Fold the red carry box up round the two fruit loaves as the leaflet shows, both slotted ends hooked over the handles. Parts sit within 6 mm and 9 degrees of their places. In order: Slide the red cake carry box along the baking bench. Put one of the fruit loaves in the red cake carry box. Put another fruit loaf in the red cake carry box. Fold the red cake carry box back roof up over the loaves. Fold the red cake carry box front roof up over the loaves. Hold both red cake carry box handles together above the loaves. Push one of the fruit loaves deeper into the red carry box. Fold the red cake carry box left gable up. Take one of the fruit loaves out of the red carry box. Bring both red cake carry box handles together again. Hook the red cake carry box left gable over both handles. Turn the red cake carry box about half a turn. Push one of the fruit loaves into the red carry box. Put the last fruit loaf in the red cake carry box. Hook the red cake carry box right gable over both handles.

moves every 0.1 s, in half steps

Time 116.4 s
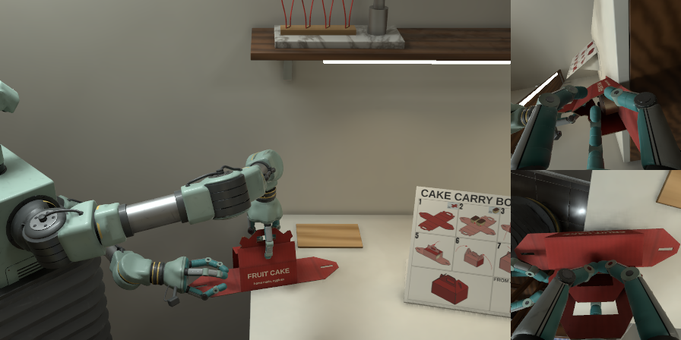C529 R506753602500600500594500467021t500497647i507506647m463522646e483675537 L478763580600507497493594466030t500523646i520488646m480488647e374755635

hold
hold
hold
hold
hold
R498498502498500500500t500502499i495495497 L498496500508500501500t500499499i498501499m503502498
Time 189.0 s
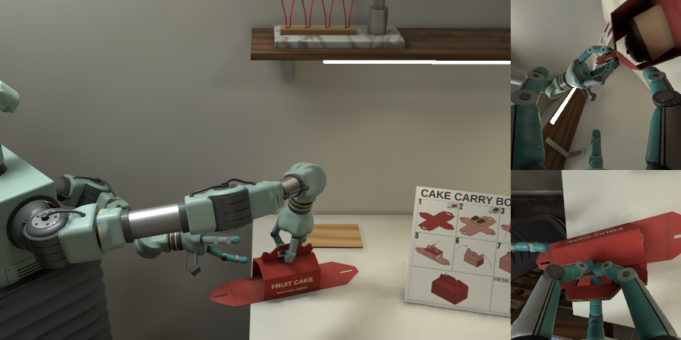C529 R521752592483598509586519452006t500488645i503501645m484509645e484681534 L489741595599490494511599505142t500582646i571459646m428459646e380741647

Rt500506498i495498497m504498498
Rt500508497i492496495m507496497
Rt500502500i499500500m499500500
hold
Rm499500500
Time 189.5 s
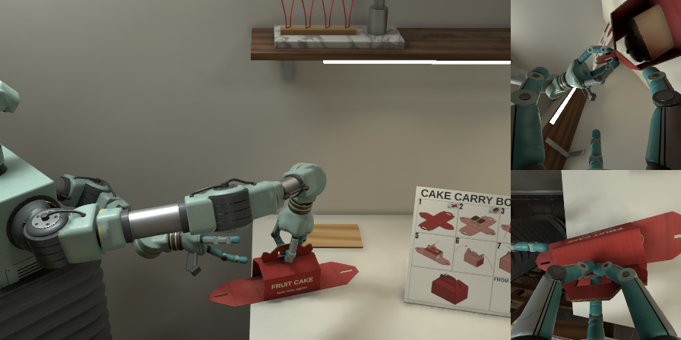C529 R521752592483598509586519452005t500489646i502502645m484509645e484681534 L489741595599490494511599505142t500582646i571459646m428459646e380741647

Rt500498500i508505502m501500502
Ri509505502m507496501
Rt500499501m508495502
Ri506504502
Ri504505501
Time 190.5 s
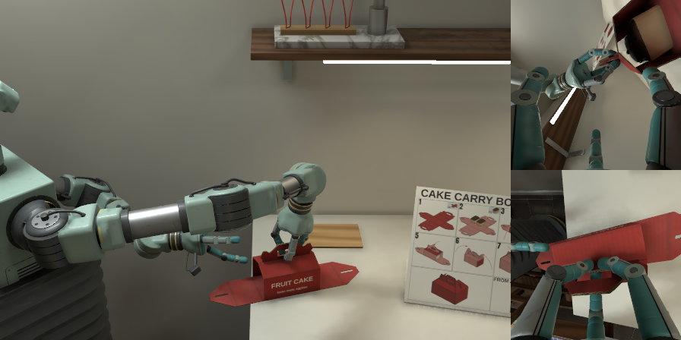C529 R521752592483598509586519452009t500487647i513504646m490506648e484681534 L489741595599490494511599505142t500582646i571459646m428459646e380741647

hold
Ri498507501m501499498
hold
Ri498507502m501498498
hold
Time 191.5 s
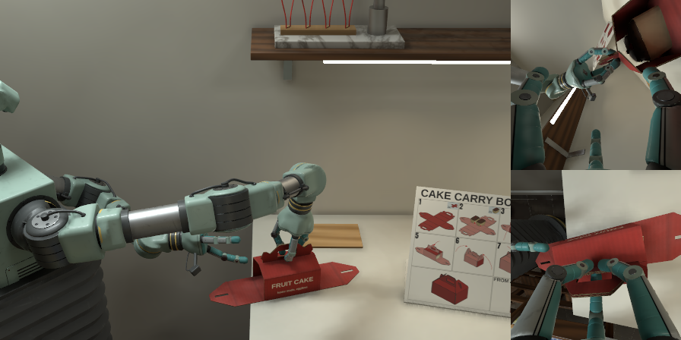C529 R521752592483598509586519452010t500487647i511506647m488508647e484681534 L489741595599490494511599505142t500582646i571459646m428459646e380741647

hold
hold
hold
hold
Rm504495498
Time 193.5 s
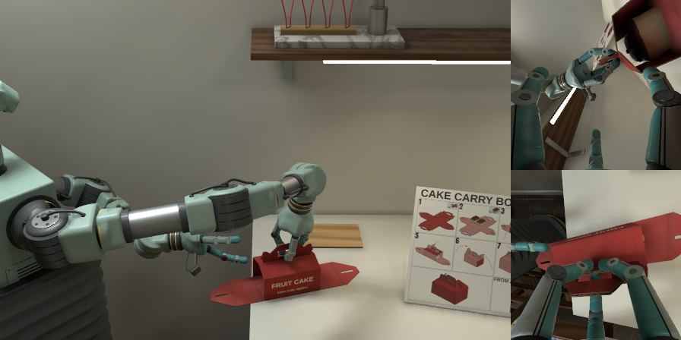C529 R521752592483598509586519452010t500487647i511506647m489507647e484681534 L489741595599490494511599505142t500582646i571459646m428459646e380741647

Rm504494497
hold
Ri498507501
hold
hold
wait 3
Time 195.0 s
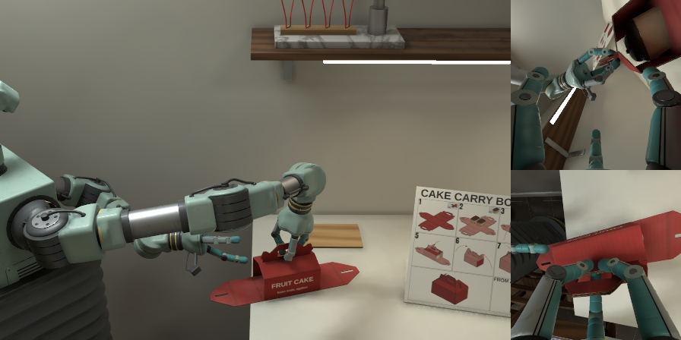C529 R521752592483598509584519449010t500487647i511506646m489507646e484681534 L489741595599490494511599505142t500582646i571459646m428459646e380741647

R496498500500516500500i497507501
R496496502500518500500
R496496502500518500500
R496496502500518500500
R498498502500518500500
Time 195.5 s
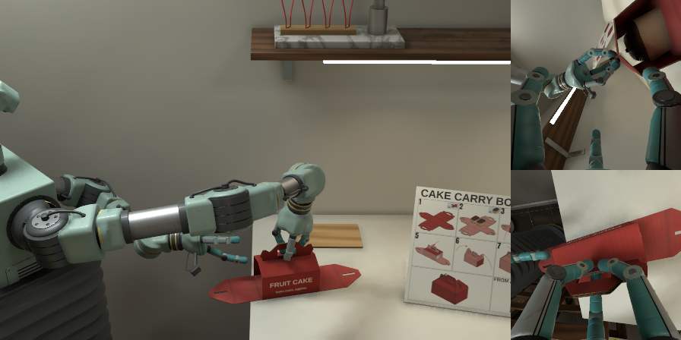C529 R521752592484598511578519441010t500487647i511506647m488507647e485681533 L489741595599490494511599505142t500582646i571459646m428459646e380741647

R498498500500518500500
R498498500500518500500i498508500m506493497
R496498500500516500500
R496498500500514500500
R496498502500510498500
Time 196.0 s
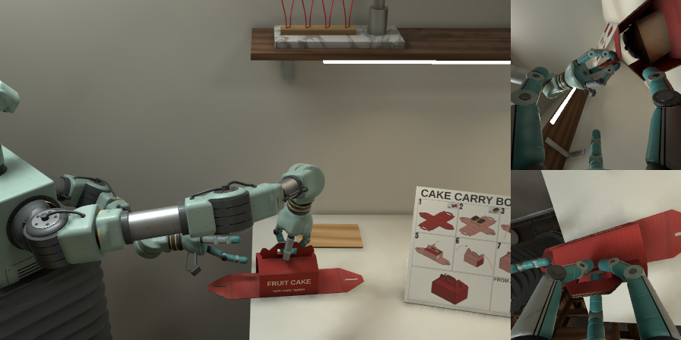C529 R521752592485598512570519432010t500487647i512506647m489507647e485681531 L489741595599490494511599505142t500582646i571459646m428459646e380741647

R496498500500508498500m506493496
Ri497508500
R496496500500504500500
Rm506493496
Ri496508500
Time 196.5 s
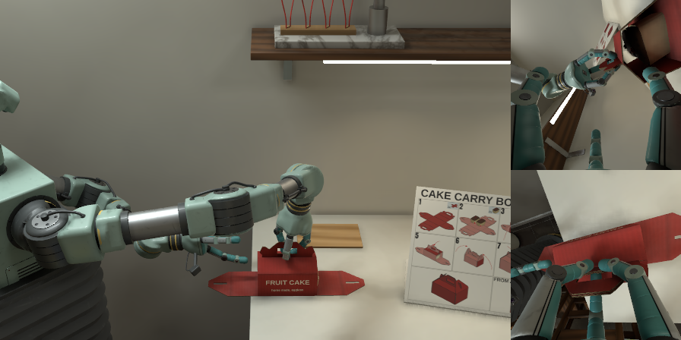C529 R521752592486598513568519429010t500487647i512507647m489507647e485681531 L489741595599490494511599505142t500582646i571459646m428459646e380741647

Rm506492496
R496498500
hold
hold
hold
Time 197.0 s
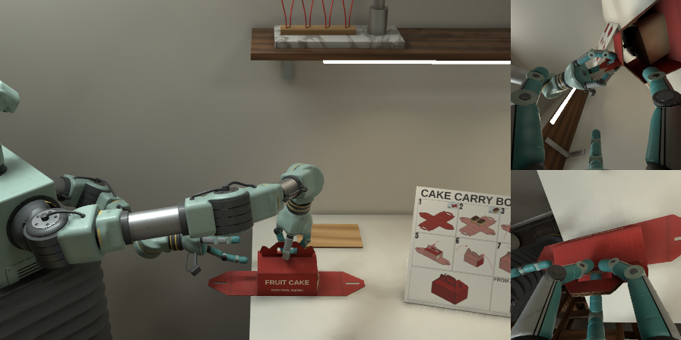C529 R521752592486598513568519429010t500487647i511507646m489506647e485681531 L489741595599490494511599505142t500582646i571459646m428459646e380741647

Ri496507501
hold
hold
Ri496507500
hold
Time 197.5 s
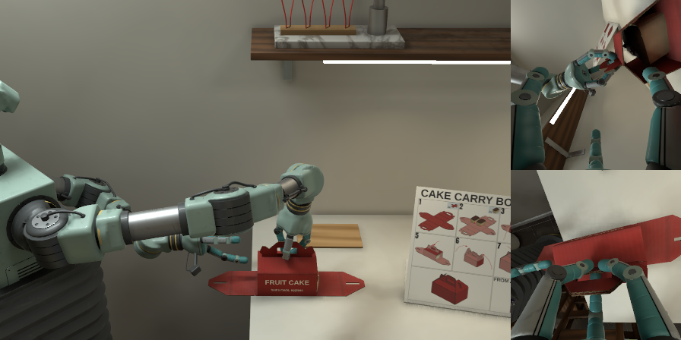C529 R522752592486598513568519429010t500487647i511506647m489506647e485681531 L489741595599490494511599505142t500582646i571459646m428459646e380741647

hold
hold
R496498500
hold
Ri497507499
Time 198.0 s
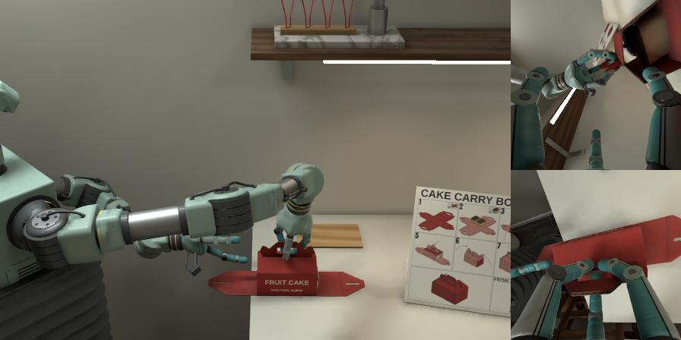C529 R522752592486598513568519429009t500487647i511506647m489506647e485681531 L489741595599490494511599505142t500582646i571459646m428459646e380741647

hold
Rm507493496
hold
hold
Rm506494496
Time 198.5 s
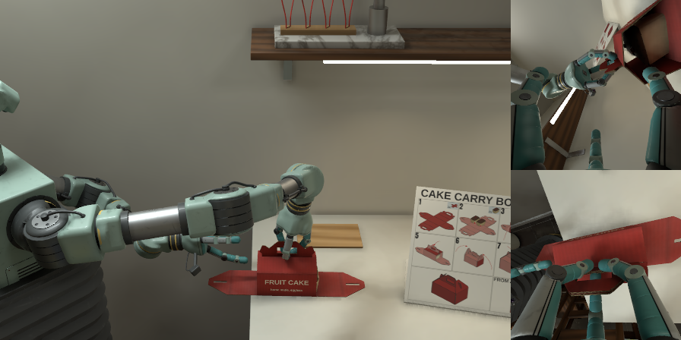C529 R521752593486598513568519429010t500487647i512507646m489506646e485681531 L489741595599490494511599505142t500582646i571459646m428459646e380741647

Ri496506500
hold
hold
Rm506494497
Ri496506500
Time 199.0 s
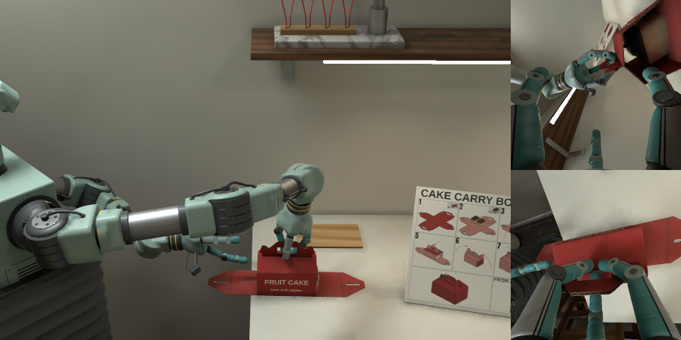C529 R521752593486598513568519429009t500487647i511507646m489506646e485681531 L489741595599490494511599505142t500582646i571459646m428459646e380741647

hold
hold
hold
Ri495506500m506495496
hold
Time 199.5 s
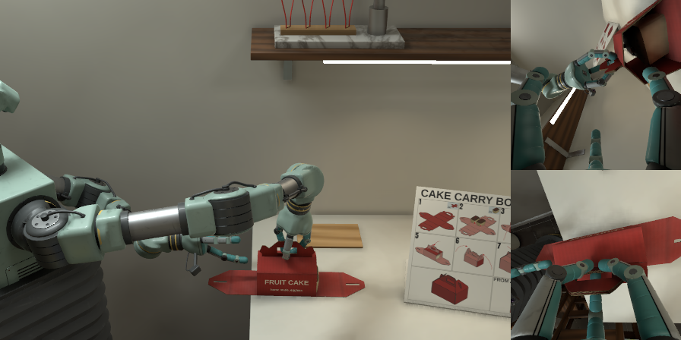C529 R521752593486598513568519429009t500487647i511507647m489506647e485681531 L489741595599490494511599505142t500582646i571459646m428459646e380741647

hold
hold
hold
hold
hold
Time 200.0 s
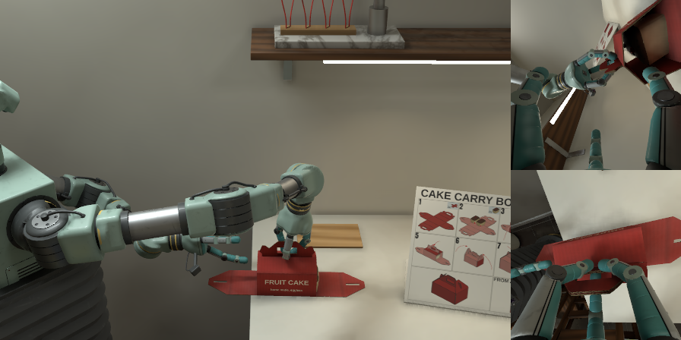C529 R522752593486598513568519429009t500487647i511506647m489506647e485681531 L489741595599490494511599505142t500582646i571459646m428459646e380741647

hold
Ri496506499
hold
hold
hold
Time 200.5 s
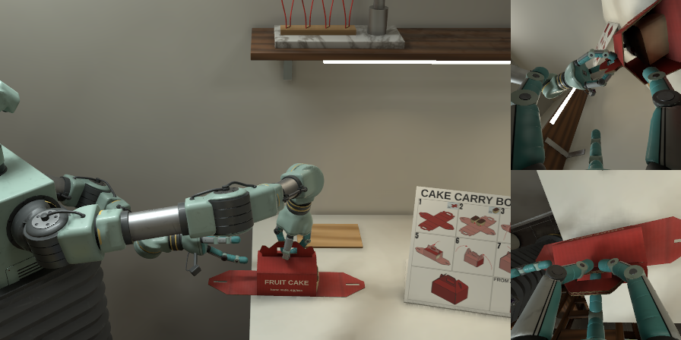C529 R521752593486598513568519429009t500487647i511507647m489506646e485681531 L489741595599490494511599505142t500582646i571459646m428459646e380741647

hold
hold
hold
Rm506495497
hold
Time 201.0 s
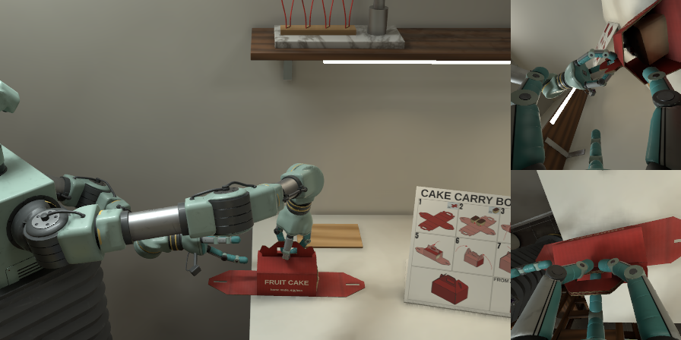C529 R521752593486598513568519429009t500487647i511507647m489506647e485681531 L489741595599490494511599505142t500582646i571459646m428459646e380741647

hold
hold
Rm506496497
hold
Ri495505500
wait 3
Rm505495496
Ri496505499
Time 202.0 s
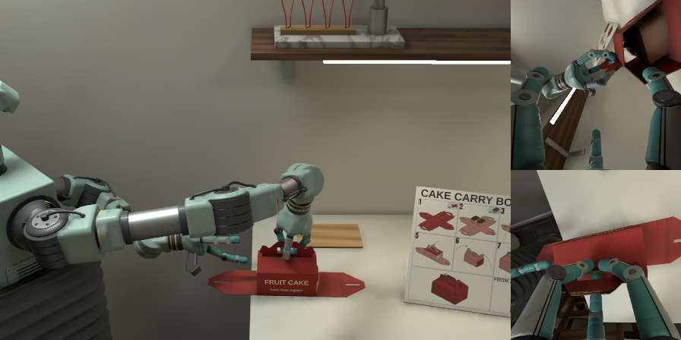C529 R522752593486598513568519429009t500487647i511507647m489506647e485681531 L489741595599490494511599505142t500582646i571459646m428459646e380741647

L502498498500500498500
L510498499502498496500
L524500498504494494500
L536500497505490492500
Rm506496497 L542500497505490492500
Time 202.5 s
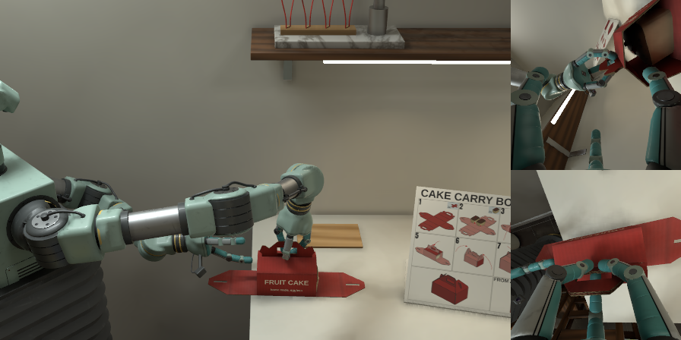C529 R522752593486598513568519429010t500487647i511507647m489506646e485681531 L493741595599487497513599507142t500582646i571459646m428459646e382742643

L542500497504492494500
L540500499502494496500
L540500499
L538498499e530480470
L538498501
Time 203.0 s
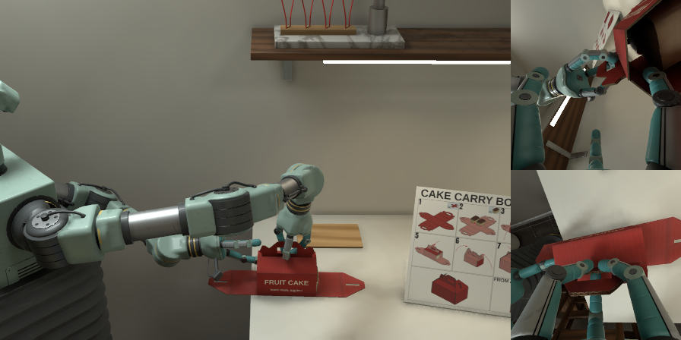C529 R522752593486598513568519429010t500487647i511507647m489506646e485681531 L501741595599484501516598509142t500582646i571459646m428459646e387741635

L538496499
Rm506495498 L538498501
L534496499
L526496500
L516500499
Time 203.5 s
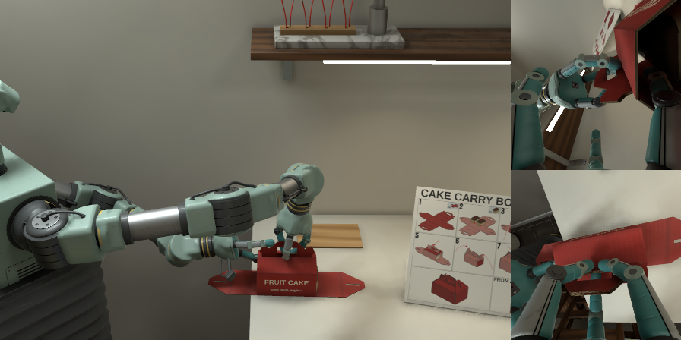C529 R521752592486598513568519429009t500487647i511507647m489506647e485681531 L510741595599484501516598509142t500582646i571459646m428459646e392737630

L506502500
Ri496504499m506496497 L500506500
L498508502
L494506500
L492504499
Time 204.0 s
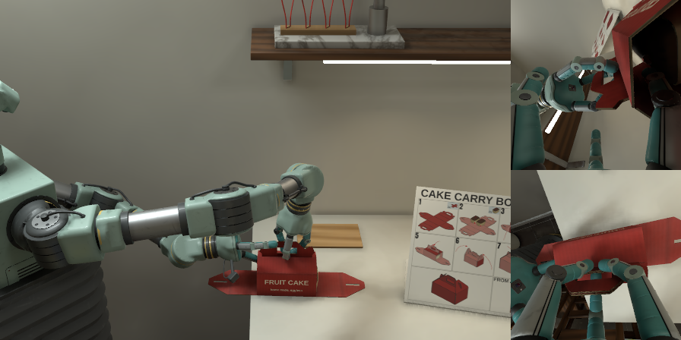C529 R521752593486598513568519429010t500487647i511507647m489507647e485681531 L512743595599484501516598509142t500580647i571459646m428459646e393737628

L490502501t500502499
L486500501t500504499
L482498501
L480498500t500505498
Rm505496496 L478498500t500505498
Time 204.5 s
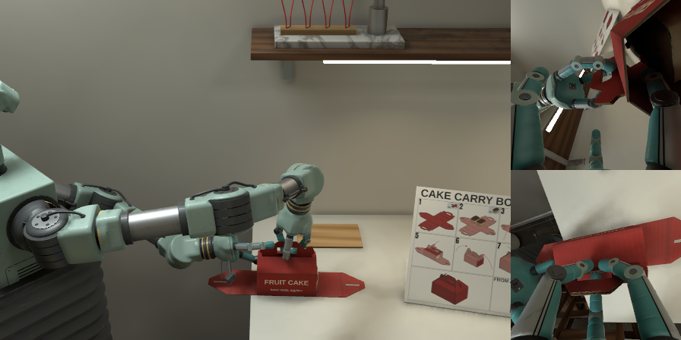C529 R521752593486598513568519429010t500487647i511507647m489506647e485681531 L509743595599484501516598509142t500579648i571459646m428459646e391739630

L478498500t500506498
L478498502t500506498
L478498500t500506497
L478498500t500507497
L480500498
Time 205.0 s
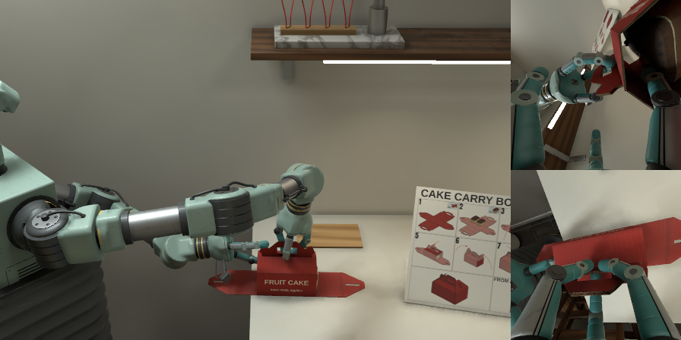C529 R521752593486598513568519429010t500487647i511507646m489506646e485681531 L506743596599484501516598510142t500580647i571459646m428459646e389740633

L484500499
Rm505495498 Lt500507497
Ri496503500 Lt500508497
hold
hold
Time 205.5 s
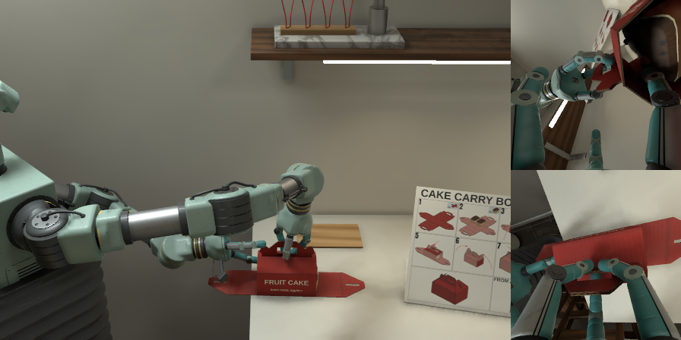C529 R522752593486598513568519429009t500487647i511506647m489506647e485681531 L505743596599483501516598510142t500581647i571459646m428459646e388741633

Rm506496497 Lt500508496
hold
hold
Ri496504499
Lt500508497
